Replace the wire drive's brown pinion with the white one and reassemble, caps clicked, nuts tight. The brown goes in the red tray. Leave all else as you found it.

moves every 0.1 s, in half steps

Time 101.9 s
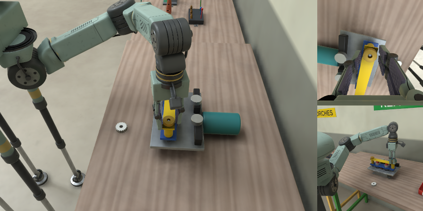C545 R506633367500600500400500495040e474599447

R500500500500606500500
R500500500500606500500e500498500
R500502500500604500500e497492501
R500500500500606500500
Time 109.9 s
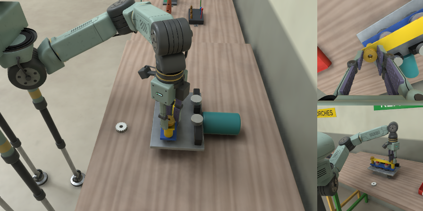C545 R506633367500600500549500587030e474598448

R500500500500390500496e485464505
R500500500500388500508
R500500500500390500500
R500500500500390500500
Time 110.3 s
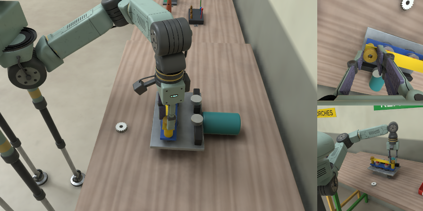C545 R506633367500600500468500595030e471591448

R500500500500390500500e496492500
R500500500500390500500e500502500
R500500500500388500500e503506499
R500500500500390500500
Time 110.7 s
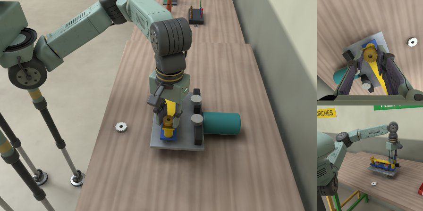C545 R506633367500600500409500541030e470590448

R500498500500388500500e502504501
R500498500500392500500
R500500500500390500500e502504501
R500500500500388500500
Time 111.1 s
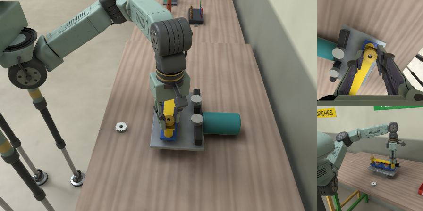C545 R507633367500600500409500459030e470590448

R500500500500390500500e499500502
R500500500500390500500e499502502
R500500500500388500500e502506501
R500500500500388500500e502502501
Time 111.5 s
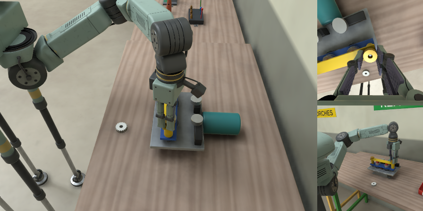C545 R507633368500600500469500405030e470590448

R500500500500390500500e497494501
R500500500500390500500e499500502
R500500500500390500500e500500500
R500500500500388500500e502504501
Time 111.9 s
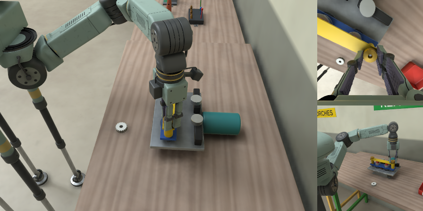C545 R506633368500600500550500413030e470589448

R500498500500388500500e500500500
R500498500500394500500e503504499
R500500500500406500500
R500500500500424500500
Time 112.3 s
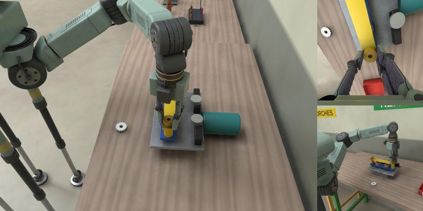C545 R506633368500600500596500474030e470589448

R500500500500458500500
R500500500500486500500
hold
hold
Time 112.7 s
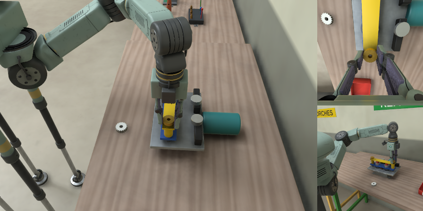C545 R506633368500600500600500493030e469587448

R500500500500516500510e505510498
R500500500500538500500
R500500500500566500500
R500500500500590500500
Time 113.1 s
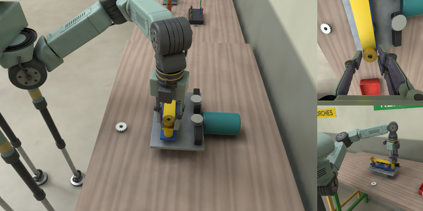C545 R506633368500600500594500465040e470590448

R501500498500602500500
R500500500500604500500
R500500500501602498500e514532497
R500500500501602498500
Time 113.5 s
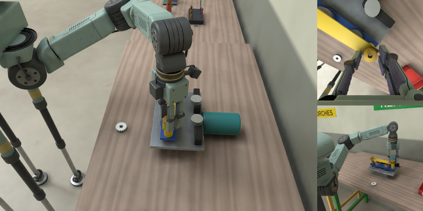C545 R506633368500600500542500409040e473597448

R500500500500602500500e505510498
R500500500500602500500e500496500
R500500500500606500500
R500502500500604500500e501502498
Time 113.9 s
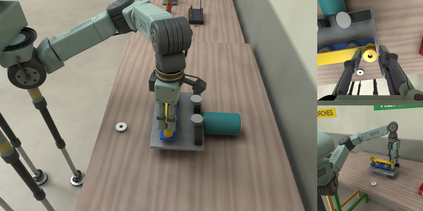C545 R506633367500600500466500406040e474599447

R500502500500606500500e498496499
R500498500500602500500
R500498500500604500500e498494499
R500502500500602500500
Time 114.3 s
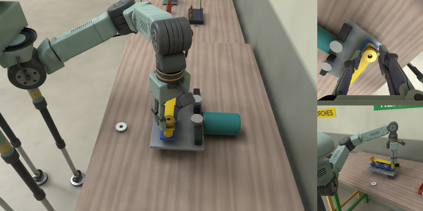C545 R507633367500600500409500458040e474598447

R499500502500604500500e502504501
R500500500500604500500e497494501
R500500500500604500500
R500500500500604500500e503508499
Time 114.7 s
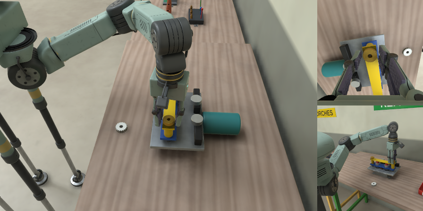C545 R506633368500600500406500534040e474599447

R500500500500604500500e497494501
R500500500500606500500
R500500500500604500500e500498500
R500502500500604500500e497494501
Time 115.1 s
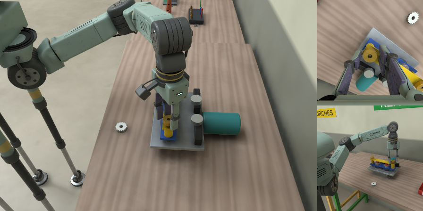C545 R506633367500600500459500591040e474599447

R500500500500602500500
R500498500500604500500e497496501
R500500500500604500500
R498500499500600500500e504510500
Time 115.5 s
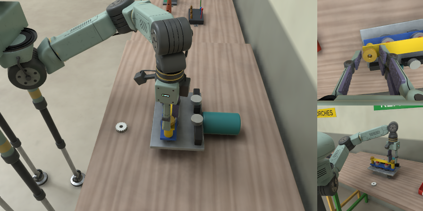C545 R506633368500600500534500594040e474599447

R500500500500584500500
R500500500500560500489
hold
R500500500500502500500
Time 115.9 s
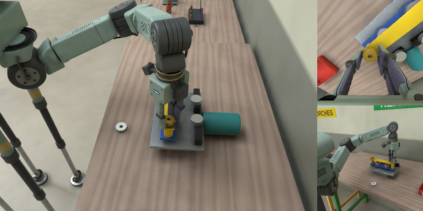C545 R506633367500600500572500569032e475601447

R500500500500482500500
R500500500500462500500
R500500500500430500500
R500500500500404500500
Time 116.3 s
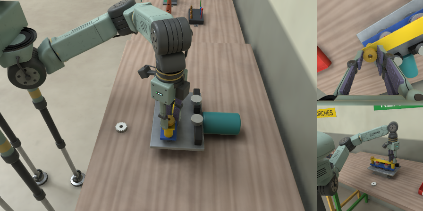C545 R506633367500600500548500588030e474599447

R500500500500392500500
R500500500500388500500
R500500500500390500500
R500500500500388500500
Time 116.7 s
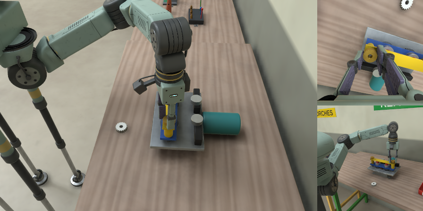C545 R506633367500600500470500595030e472593448

R500500500500388500500
R500500500500388500500e493488501
R500500500500392500500
R500500500500388500500e500502500
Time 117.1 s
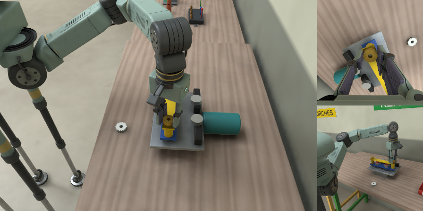C545 R506633367500600500409500541030e470589448

R500500500500388500500
R500500500500390500500e502504501
R500500500500388500500e501502503
R500500500500392500500e504508502
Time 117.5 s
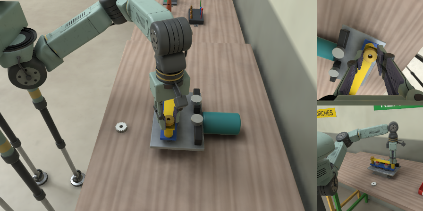C545 R506633367500600500409500459030e470589448

R500498500500390500500e499500502
R500500500500388500500e499500502
R500498500500390500500e497498501
R500500500500388500500e500502500
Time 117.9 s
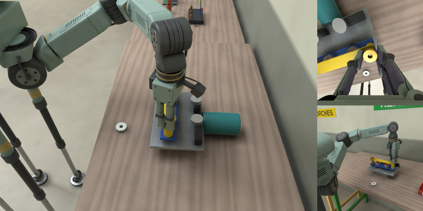C545 R506633367500600500468500405030e470590448

R500498500500388500500e500500500
R500498500500390500500e497494501
R500500500500388500500e500498500
R500500500500388500500e500500500
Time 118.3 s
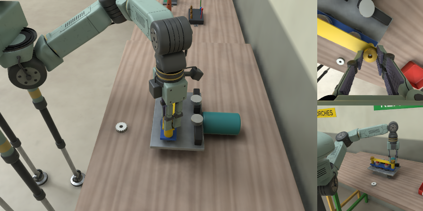C545 R506632367500600500549500413030e470589448

R500500500500388500500e503504499
R500498500500392500500
R500500500500406500500
R500498500500426500500e490482498
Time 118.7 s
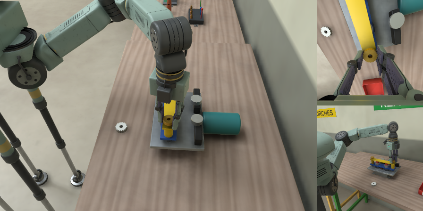C545 R506633367500600500597500474030e468587448

R500494500500458500500
R500490500
R500490500
hold
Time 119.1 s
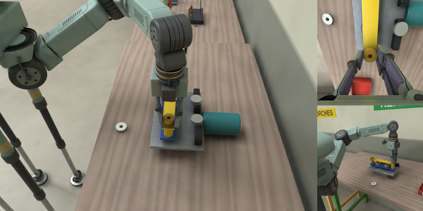C545 R506631367500600500600500492030e468585448

hold
hold
R500492500500522500500
R500482500500550500500
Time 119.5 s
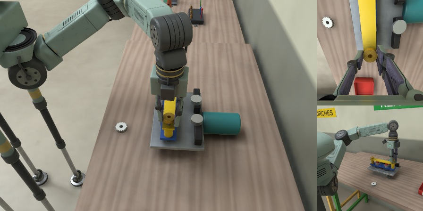C545 R507630367500600500598500481030e468586448

R499472493500578500500
R498466484500598500500
R498476469500606500500
R497494455500610500500
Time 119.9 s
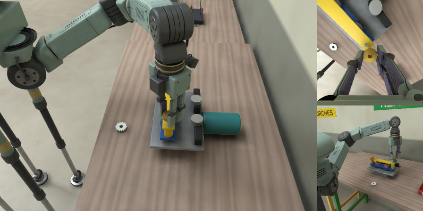C545 R506624362500600500560500420030e471589443

R494522446500608500500
R494544441501608498500
R496566442501610498500e530558458
R497578449500610500500
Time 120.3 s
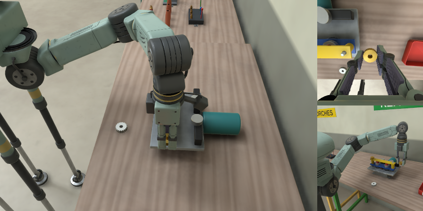C545 R505635350500600500481500402030e477598433

R497586460500610500500e516542483
R497584471498608499500e510530491
R498580480498610499500
R499572487500608500500
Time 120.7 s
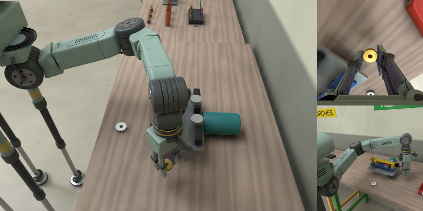C545 R505654344500600500415500448030e480608430

R499562493500604500500
R500550496500594500500
R499540497500568500500
R499528497500536500500
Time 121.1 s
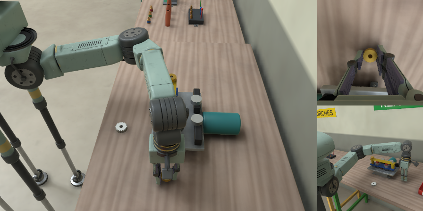C545 R504664343500600500400500504030e482615429

R500518500
R500512500
R500506500
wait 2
R500502500500500500513
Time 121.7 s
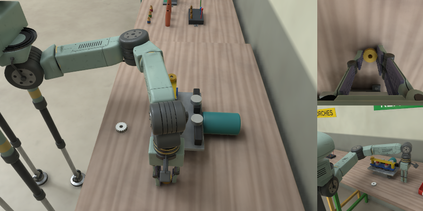C545 R504666343500600500400500507030e482617430

R500500500
R500492500
R500480500500502500500
R500464500500506500500
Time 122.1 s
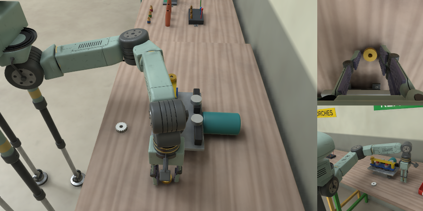C545 R504665343500600500400500508043e482616430

R500450500500512500500
R500432500500528500500e492454494
R499418502500542500500e487440495
R500406504500548500500e487448495
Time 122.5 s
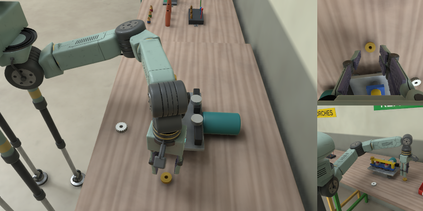C545 R504650343500600500404500528043e480607429

R502402512500550500500e488456493
R502410531499548502500
R505418556500550500500
R507434577500552500500e482466555
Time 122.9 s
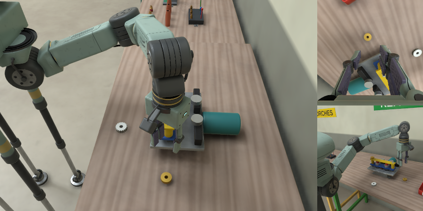C545 R505630350500600500421501561043e477599431

R507452587502550501500e476466568
R509464594502550501500e477484571
R508472601500550500500e478496575
R508482601500550500500e470490578
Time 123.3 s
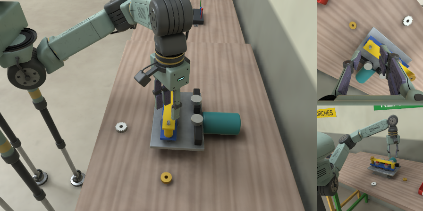C545 R507621370500600499450501586043e472594447

R509486603502550501500e469494576
R509494603502550501500e466496572
R510502602502550501500e462500571
R508508601502550501500e457498569
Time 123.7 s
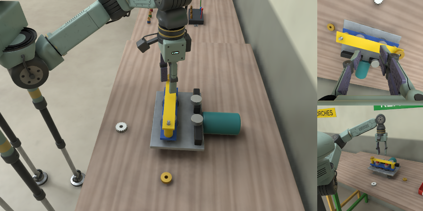C545 R509620393500600500486500599043e464594464

R506516596502550501500e456502564
R506524585500552500500e460510559
R507532568500548500500e466508546
R505540545502540501500e478512532
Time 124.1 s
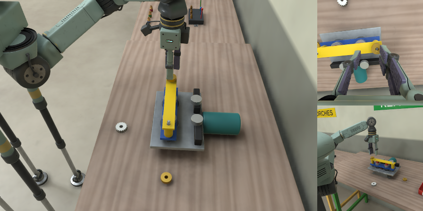C545 R510625412500600499523501597043e455595477

R502542522502528501500e494522519
R501538507500514500500e499520513
R501528503500504500500e501514507
R500516500
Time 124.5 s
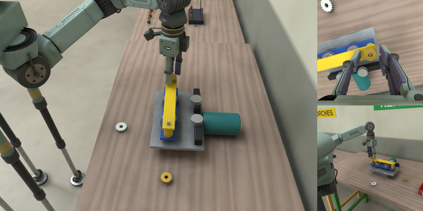C545 R510633415500600500536500593043e454599481

R501508498500500500479
R500504500
hold
hold
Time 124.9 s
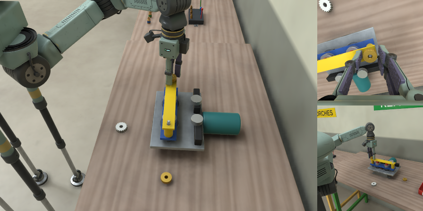C545 R510634415500600500536500593033e454600481

hold
hold
hold
hold
